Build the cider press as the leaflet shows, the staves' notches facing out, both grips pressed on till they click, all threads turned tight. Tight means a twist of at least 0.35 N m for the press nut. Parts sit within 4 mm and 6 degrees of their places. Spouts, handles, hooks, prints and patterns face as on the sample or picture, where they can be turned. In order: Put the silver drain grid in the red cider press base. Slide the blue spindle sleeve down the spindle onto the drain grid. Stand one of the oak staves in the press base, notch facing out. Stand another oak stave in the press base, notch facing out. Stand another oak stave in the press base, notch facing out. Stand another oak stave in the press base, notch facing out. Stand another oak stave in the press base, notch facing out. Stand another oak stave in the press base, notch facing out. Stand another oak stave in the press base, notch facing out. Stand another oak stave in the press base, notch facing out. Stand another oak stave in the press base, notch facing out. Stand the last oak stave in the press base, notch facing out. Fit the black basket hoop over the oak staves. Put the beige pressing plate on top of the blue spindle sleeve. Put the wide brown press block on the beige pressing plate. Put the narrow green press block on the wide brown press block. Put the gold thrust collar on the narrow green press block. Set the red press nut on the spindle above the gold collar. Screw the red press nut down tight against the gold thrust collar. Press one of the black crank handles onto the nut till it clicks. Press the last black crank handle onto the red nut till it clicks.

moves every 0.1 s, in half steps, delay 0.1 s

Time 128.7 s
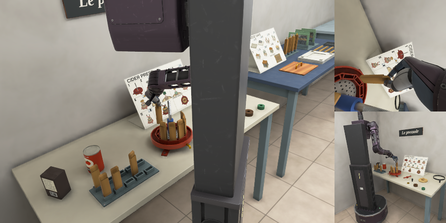C528 R481625505535587536434495575000t513532604i514547605m505537557r491535551l482533547e537564441

R502516502500504500500
R500510498
R500506498
R498502500
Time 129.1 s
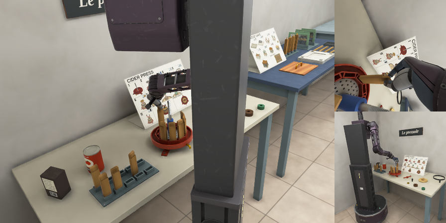C528 R482629506536587534437496578000t513532604i514547605m505537557r491535551l482533547e534565441

R498502500
hold
R498500498
hold
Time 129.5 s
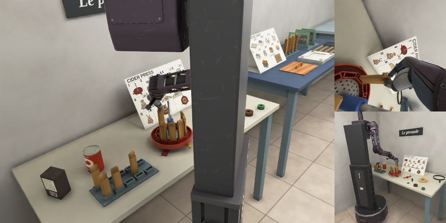C528 R483629506536587534437496578000t513532604i514547605m505537557r491535551l482533547e534565441

hold
hold
hold
R498504502
R499506504
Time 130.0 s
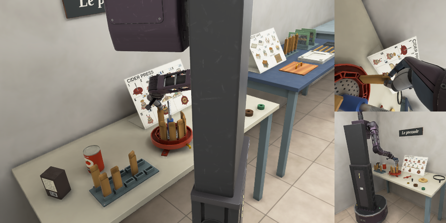C528 R482629506536587534437496578000t513532604i514547605m505537557r491535551l482533547e534565441

R498508502
R498508500
R498510498
R498510498
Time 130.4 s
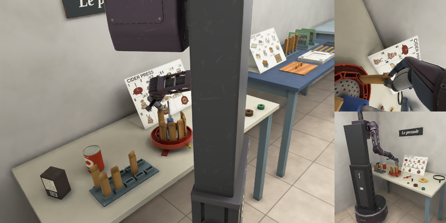C528 R482631507536587534437496578000t513532604i514547605m505537557r491535551l482533547e533566441

R498506498
hold
hold
R499508496e501500506
R501516494e501500508
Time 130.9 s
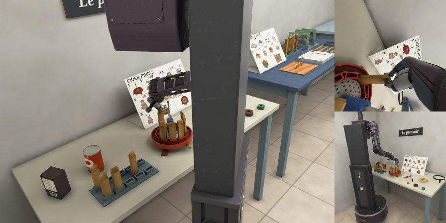C528 R482632507536587534437496578000t513532604i514547605m505537557r491535551l482533547e533566441

R501518494e501500510
R499514494t500503500i500497499e501498510
R499508496t500501500i500499500e501498508
Rt500499500i500501500
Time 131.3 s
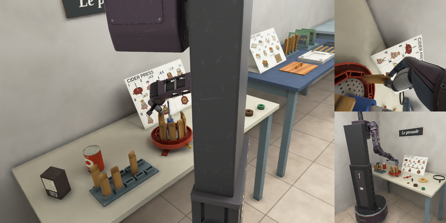C528 R483635506536587534437496578000t513532604i514547605m505537557r491535551l482533547e533566442

Rt500497500i500503500
Rt500495500i499505500
Rt500494500i499506500m500500502r500500502l500500501
Rm500499503
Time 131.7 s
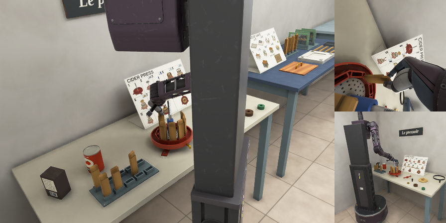C528 R483636506536587534437496578001t513529605i514550605m505537557r491535551l482533547e533566443

Rl500499502
Rm500500502r500500502l501499502
Rm500500502l500500501
Rl500500501
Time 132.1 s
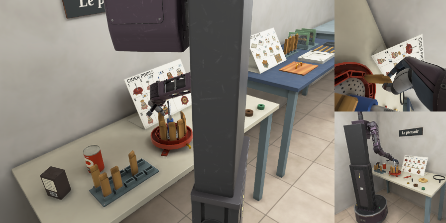C528 R483636506536587534437496578008t513525605i513554605m505536561r491535553l482532549e533566443

Rm500501501r500500501
hold
hold
R500488498r500499501
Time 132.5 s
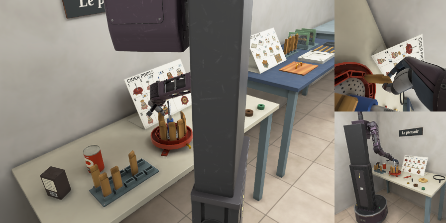C528 R483636506536587534437496578008t513525605i513554605m505536562r491535554l482532550e533566443

R500476498
R498462500
R498452500
R498456498
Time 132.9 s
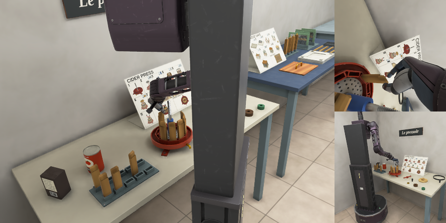C528 R483632506536587534437496578008t513525605i513554605m505537562r491534555l482532550e535565443

R498466498
R498482498
hold
hold
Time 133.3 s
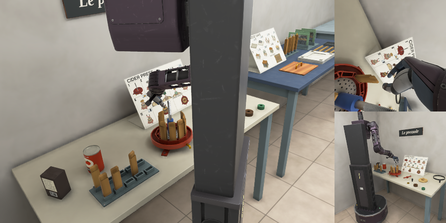C528 R483625506536587534437496578008t513525605i513554605m505537562r491534555l482532550e538563443

hold
hold
hold
R498498500
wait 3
R494500499
R479500495500498502500e495502509
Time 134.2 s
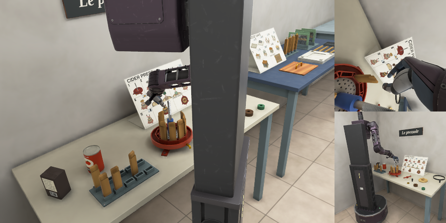C528 R483624506536587534437496578008t513525605i513554605m505537562r491534555l482532550e538563444

R454500488499492508500e490504515
R425498477496486513500e481506525
R395494467494480519500e470510532
R373488454493476521500e463512541
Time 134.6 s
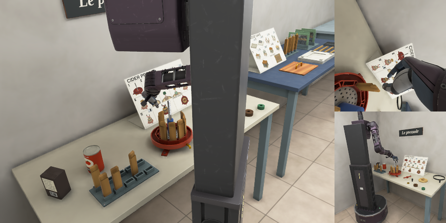C528 R475624504530589535434494575008t513525605i513554605m505537562r491534555l482532550e535564446

R357482440491472525500e454512548
R350474426489466526500e447508555
R352470414489462526500e443504562
R361466403489458524500e438498568
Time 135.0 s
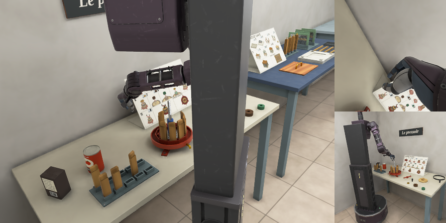C528 R447621493510594533423486562008t513525605i513554605m505537562r491534555l482532550e526566455

R378468397489456522500e437492573
R402470394490456517500e437484575
R429478398489456511500e439476574
R456486411493458505500e443468574
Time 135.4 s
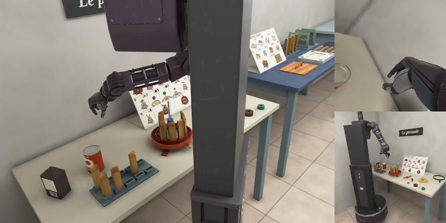C528 R422615472487596527411478539008t513525605i513554605m505537562r491534555l482532550e513565468

R480496426494462499500e447462571
R503506443495468495500e452458569
R520514463497472490500e458454564
R534520482500478486500e467452557
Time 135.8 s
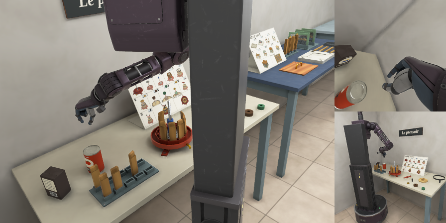C528 R417614457481596519404478515008t513525605i513554605m505537562r491534555l482532550e502559481

R542522497502482484500e474454550
R543520509502488484500e479456543
R544518515502492486500e485460538
R538514517502494488500e490466530
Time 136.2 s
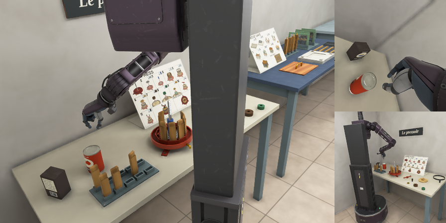C528 R425618456488598518401488502008t513525605i513554605m505537562r491534555l482532550e496550491

R532512516503496490500e493474523
R524508513503498492500e496480517
R515504508e497488508
hold
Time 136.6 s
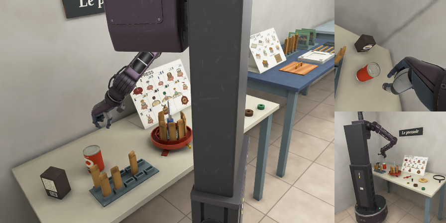C528 R432621460495598520400495499008t513525605i513554605m505537562r491534555l482532550e495544496

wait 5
R499500496
hold
hold
hold
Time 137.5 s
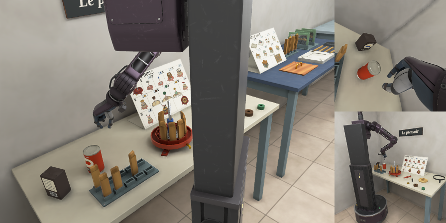C528 R432621460495598520400495499008t513525605i513554605m505537562r491534555l482532550e495544496

R499496494498502502500
R498490486497504504500
R495482474493510511500
R491474461492514517500
R489472449491520521500
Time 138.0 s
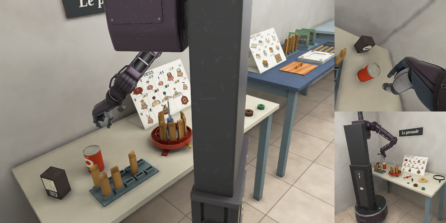C528 R432619457492598518400492503008t513525605i513554605m505537562r491534555l482532550e495545496

R492474438491522523500
R495488430491526521500
R500506421492530517500
R505526411491534511500e521580397
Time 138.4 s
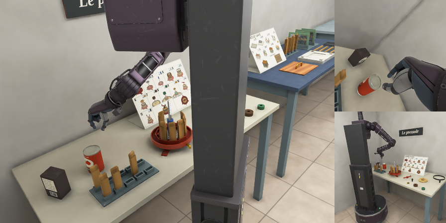C528 R430615446480597513404478518008t513525605i513554605m505537562r491534555l482532550e497553489

R508540404493536507500e538582368
R512548404492536503500e547574349
R512548408492538503500e543556343
R505544429492536499500e527536364
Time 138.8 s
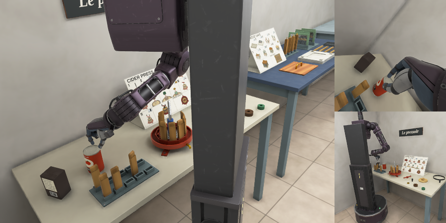C528 R431621428478597513413474542008t513525605i513554605m505537562r491534555l482532550e503568464

R496536454491534495500e510520390
R482526488491532489500e496510422
R474516515488530485500e487506445
R468512532486528484500e483504462
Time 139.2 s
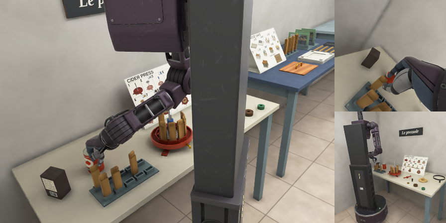C528 R432629418484598512426480564008t513525605i513554605m505537562r491534555l482532550e507574441

R470510536486524484500e482502468
R476510529490518487500e483502474
R484510520493510493500e488500481
R491510509498506496500
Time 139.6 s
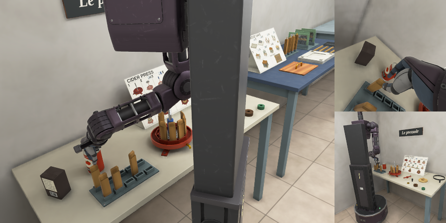C528 R426631424496600504436494577008t513525605i513554605m505537562r491534555l482532550e503574434

R496506502
R500502500500500500500
hold
hold
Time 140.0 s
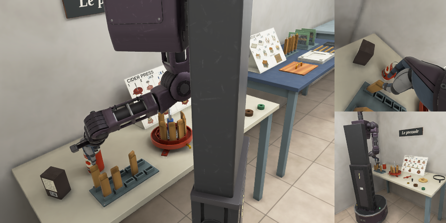C528 R426633425498600503438496578008t513525605i513554605m505537562r491534555l482532550e502574433

R498500498
hold
R498504498
R498510500
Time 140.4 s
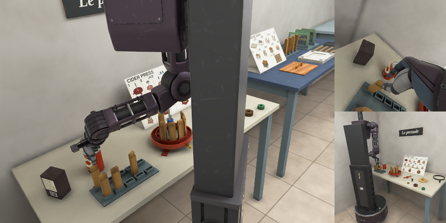C528 R426633425498600503438496578008t513525605i513554605m505537562r491534555l482532550e502574433

R498516502
R498522502
R498526502
R498528500
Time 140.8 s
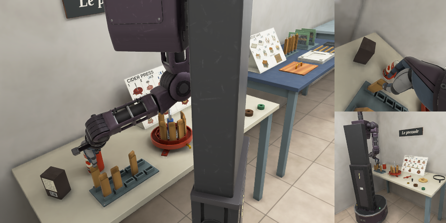C528 R425636426498600503438496578008t513525605i513554605m505537562r491534555l482532550e501574433

R500524500t500505500i500495500
R500518498
R500512498t500505500i500495500
Rt500505500i501495500
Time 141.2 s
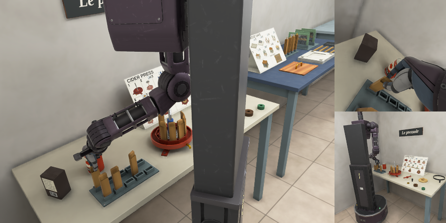C528 R425641426498600503438496578003t513529605i513550605m505537562r491534555l482532550e500574432

Rt500505500i501495500
Rt500505500i501495500
Rt500502499i500497499
Rt501505498i501495498m500500499r500500499l501501499
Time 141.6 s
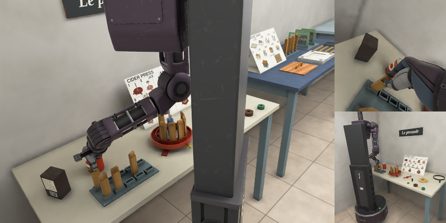C528 R425641426498600503438496578000t513532605i514547606m505537562r491534555l482532550e500574432

Rm500500497r500500498l501501498
Rt501507498i501493498r500500497
Rm500500497l500500498
R498496500
